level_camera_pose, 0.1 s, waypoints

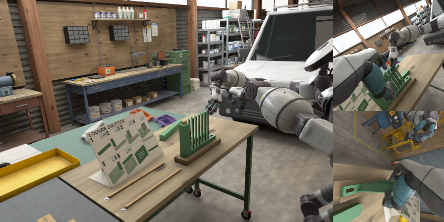R 230 480 1459, -54 84 -3, 8 2 -100, 18, tips 24 31 134, 26 83 135, 9 56 78. L 324 383 1223, -16 87 47, 30 50 -81, 29, tips 24 -24 133, 24 -92 135, 9 -54 92. Base. Camera 708, -2 30 95, 100 6 0
R558620615446584497508502400018t500500500i500500500m500500500 L581596556484587547530550419029t500500500i500500500m500500500 B500500500

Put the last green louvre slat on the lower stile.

R557619615446584497508502400020t500499500i500501500 L581596556483587547530550419030m500500499 B499500500
